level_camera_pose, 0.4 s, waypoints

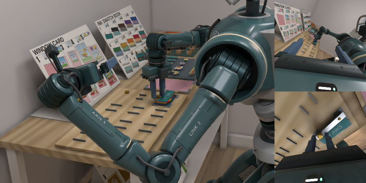R 53 599 1452, 0 100 0, 81 0 59, 30. L -131 340 1027, 31 7 95, 90 -33 -27, 110. Base. Camera 652, -2 37 93, 100 5 0
R513650613500600500581500559030 L467585507531507595590467473110 B500500500

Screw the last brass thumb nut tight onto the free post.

R512645614500600500575500566030
